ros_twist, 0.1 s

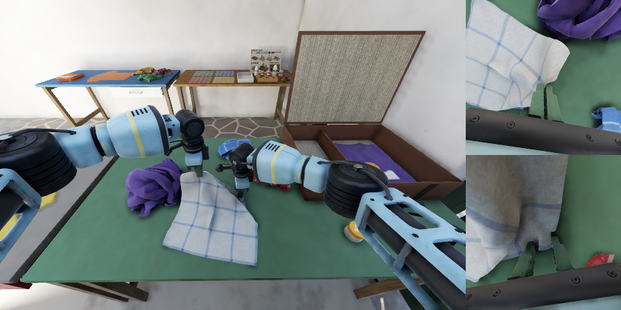R 569 -31 813, 0 1 -100, 100 9 0, 28. L 564 125 938, -1 0 -100, 99 10 -1, 2. Base. Head 0 41. Camera 169 0 1376, 75 0 -66, 0 -100 0

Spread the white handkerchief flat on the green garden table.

right_twist: {linear: {x: 0.000, y: 0.000, z: 0.000}, angular: {x: 0.00, y: 0.00, z: 0.00}}
right_gripper: {position: 0.028}
left_twist: {linear: {x: 0.000, y: 0.000, z: 0.000}, angular: {x: 0.00, y: 0.00, z: 0.00}}
left_gripper: {position: 0.001}
cmd_vel: {linear: {x: 0.000, y: 0.000}, angular: {z: 0.00}}
head: {pan: 0.00, tilt: 0.00}
